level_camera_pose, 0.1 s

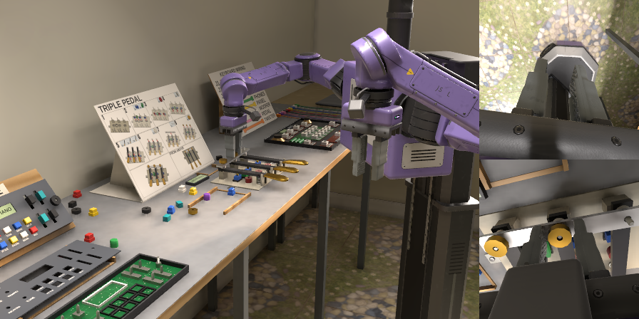R -20 527 1784, 0 100 0, 47 0 88, 33. L 235 332 1004, 0 100 0, -76 0 65, 27. Base. Camera 597, 0 30 96, 100 0 0
R495632696500600500547500588033 L559583501500600500424500565027 B500500500

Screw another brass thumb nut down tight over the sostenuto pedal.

R495632696500600500533500595014
